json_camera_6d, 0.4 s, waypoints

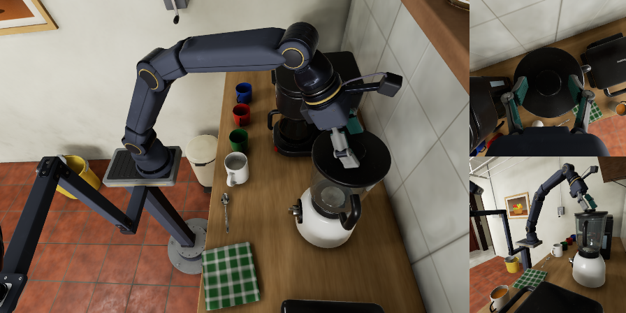R 228 -21 486, 60 61 52, -34 79 -51, 74. Camera 796, -13 -58 -80
{"arm": {"position": [0.228, -0.021, 0.486], "rotation": [0.721, -0.129, -0.681, -0.345, 0.786, -0.514], "gripper": 0.074}}

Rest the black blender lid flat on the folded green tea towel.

{"arm": {"position": [0.228, -0.021, 0.486], "rotation": [0.724, -0.123, -0.678, -0.347, 0.786, -0.512], "gripper": 0.033}}
